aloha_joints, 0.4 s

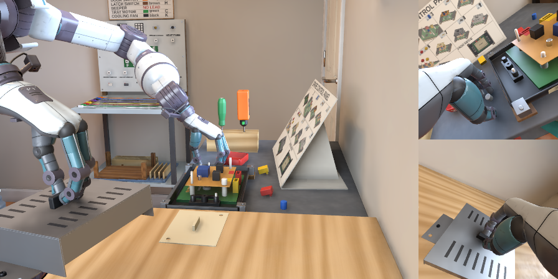R joints 78 97 -68 119 55 -52 57, 580 -579 203, 7 -1 -100, 94 -34 7, 4, tips 21 48 153, 33 72 154, 9 73 154. L joints 85 61 -96 114 26 -55 78, 657 258 -18, 3 -1 -100, -100 -1 -3, 34, tips 21 -29 154, 34 -83 154, 9 -83 154. Torso joints 503. Base. Camera 910 -1204 448, -16 95 -25, 99 16 -2
[1.484, 1.065, -1.668, 1.996, 0.461, -0.962, 1.360, 0.28, 0.021, -0.029, 0.154, 0.034, -0.083, 0.154, 0.009, -0.083, 0.154, 1.363, 1.695, -1.191, 2.074, 0.963, -0.907, 1.000, 0.03, 0.021, 0.048, 0.153, 0.033, 0.072, 0.154, 0.009, 0.073, 0.154, 0.503, 0.000, 0.000, 0.000]

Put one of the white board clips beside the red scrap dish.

[1.503, 1.084, -1.649, 2.032, 0.484, -0.991, 1.343, 0.25, 0.022, -0.034, 0.154, 0.034, -0.083, 0.154, 0.009, -0.083, 0.154, 1.364, 1.698, -1.190, 2.077, 0.964, -0.906, 1.001, 0.00, 0.025, 0.077, 0.141, 0.030, 0.054, 0.147, 0.008, 0.061, 0.149, 0.503, 0.000, 0.000, 0.000]
